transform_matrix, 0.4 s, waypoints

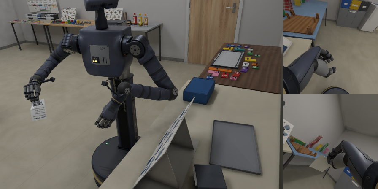R 403 -272 979, 65 51 -56, 44 34 83, 0, tips 14 40 124, 21 49 125, 4 51 125, -12 44 120, -28 49 109. L 381 92 882, -1 -65 -76, -98 -16 15, 24, tips 16 -27 125, 21 -66 126, 4 -66 125, -12 -67 121, -27 -69 109. Base. Camera 1176 661 1543, -82 -32 -48, -34 94 -6
right matrix: -0.616 0.442 0.652 0.403 0.788 0.344 0.511 -0.272 0.001 0.829 -0.560 0.979; gripper: 0.000; thumb: 0.014 0.040 0.124; index: 0.021 0.049 0.125; middle: 0.004 0.051 0.125; ring: -0.012 0.044 0.120; little: -0.028 0.049 0.109
left matrix: 0.222 -0.975 -0.008 0.381 -0.740 -0.163 -0.652 0.092 0.635 0.150 -0.758 0.882; gripper: 0.024; thumb: 0.016 -0.027 0.125; index: 0.021 -0.066 0.126; middle: 0.004 -0.066 0.125; ring: -0.012 -0.067 0.121; little: -0.027 -0.069 0.109
base: 0.000 0.000 0.000

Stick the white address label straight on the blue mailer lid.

right matrix: -0.615 0.441 0.653 0.403 0.788 0.342 0.511 -0.272 0.002 0.830 -0.558 0.979; thumb: 0.021 0.058 0.117; index: 0.020 0.037 0.120; middle: 0.004 0.044 0.121
left matrix: 0.221 -0.975 -0.007 0.380 -0.740 -0.163 -0.652 0.092 0.635 0.150 -0.758 0.882; thumb: 0.015 -0.027 0.125
base: -0.125 0.000 0.004
